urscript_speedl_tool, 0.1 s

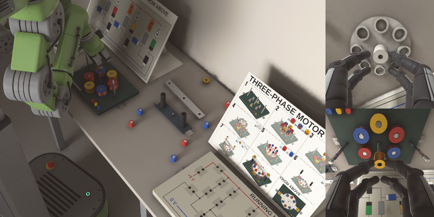R -228 1097 1191, 23 95 19, -62 -1 79, 16, tips 19 -16 147, 18 17 147, -18 9 144, -18 -9 144. L -385 1190 1419, 0 100 -1, -4 1 100, 34, tips 19 25 146, 18 -25 146, -18 -26 146, -18 25 147. Base. Camera 2005, 0 75 66, 100 0 0

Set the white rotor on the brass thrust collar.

speedl(in_tool([0.028, -0.006, 0.097, 0.00, 0.00, 0.00]), a=5) # right
rq_move(252) # right
set_thumb([0.000, -0.010, 0.000]) # right
set_index([0.000, 0.010, 0.010]) # right
set_middle([0.000, 0.013, 0.002]) # right
set_ring([0.000, -0.013, 0.002]) # right
speedl(in_tool([0.000, 0.000, 0.000, 0.00, 0.00, 0.00]), a=5) # left
rq_move(186) # left
set_thumb([0.000, 0.000, 0.000]) # left
set_index([0.000, 0.000, 0.000]) # left
set_middle([0.000, 0.000, 0.000]) # left
set_ring([0.000, 0.000, 0.000]) # left
set_base([0.000, 0.000, 0.00])
